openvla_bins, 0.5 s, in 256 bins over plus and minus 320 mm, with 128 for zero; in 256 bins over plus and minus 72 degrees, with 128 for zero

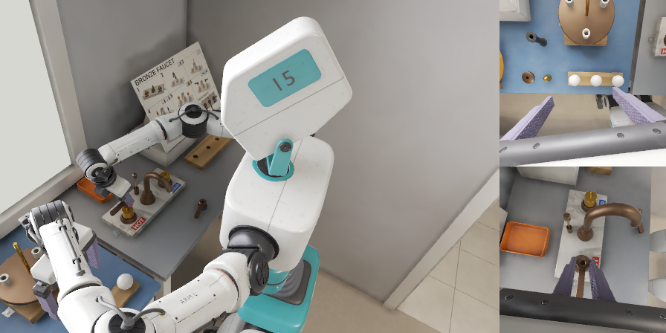R -401 106 1207, 4 44 90, 87 42 -25, 27. L -403 282 868, -14 71 69, 32 -62 71, 128. Base. Camera 1087, 14 -71 -69

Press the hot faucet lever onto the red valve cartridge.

127 133 133 127 130 130 0 128 128 128 128 128 128 255 128 128 128
